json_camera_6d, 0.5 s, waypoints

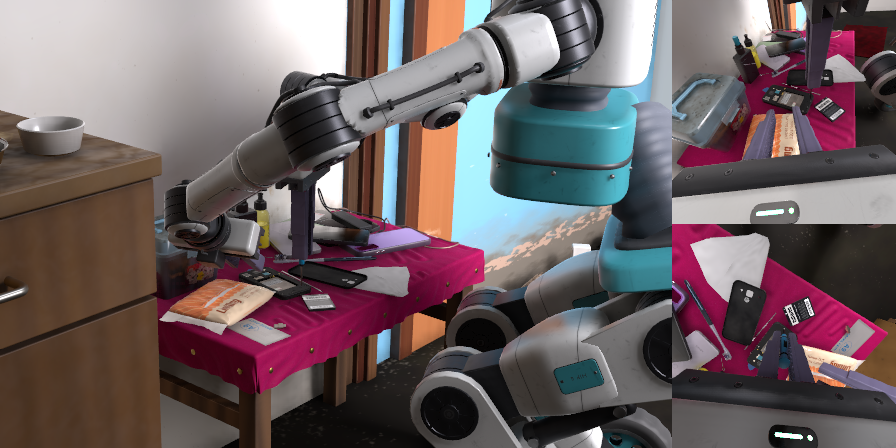R -55 41 1819, -3 95 33, -32 30 -90, 13. L -141 58 1763, 24 29 93, 95 12 -28, 30. Base. Camera 706, 2 -95 -32
{"right": {"position": [-0.055, 0.041, 1.819], "rotation": [0.946, 0.129, -0.299, -0.324, 0.300, -0.897], "gripper": 0.013}, "left": {"position": [-0.141, 0.058, 1.763], "rotation": [0.194, -0.949, 0.250, 0.952, 0.121, -0.280], "gripper": 0.030}, "base": [0.000, 0.000, 0.000]}

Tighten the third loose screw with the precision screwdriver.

{"right": {"position": [-0.055, 0.041, 1.820], "rotation": [0.997, -0.001, 0.076, 0.072, 0.326, -0.943], "gripper": 0.000}, "left": {"position": [-0.141, 0.058, 1.763], "rotation": [0.196, -0.952, 0.237, 0.949, 0.123, -0.291], "gripper": 0.030}, "base": [0.000, 0.000, 0.000]}
